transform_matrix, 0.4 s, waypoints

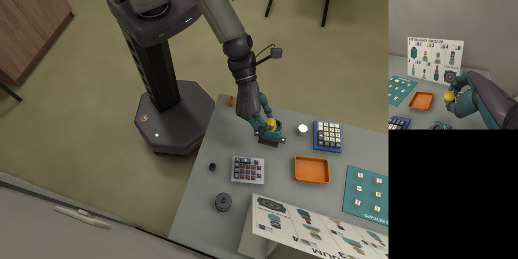R 626 32 224, 51 33 -80, 55 -83 0, 20, tips 15 28 124, 24 65 125, 6 62 125, -10 42 56, -22 42 51. Base. Camera 803 -312 891, -39 21 -89, 60 80 -7
matrix: 0.662 0.553 0.505 0.626 0.442 -0.833 0.333 0.032 0.605 0.003 -0.796 0.224; gripper: 0.020; thumb: 0.015 0.028 0.124; index: 0.024 0.065 0.125; middle: 0.006 0.062 0.125; ring: -0.010 0.042 0.056; little: -0.022 0.042 0.051
base: 0.000 0.000 0.000

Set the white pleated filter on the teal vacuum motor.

matrix: 0.685 0.512 0.519 0.616 0.410 -0.859 0.306 0.077 0.603 0.003 -0.798 0.164; gripper: 0.005; thumb: 0.017 0.042 0.121; index: 0.023 0.058 0.124; middle: 0.006 0.055 0.122; ring: -0.011 0.042 0.056; little: -0.021 0.041 0.051
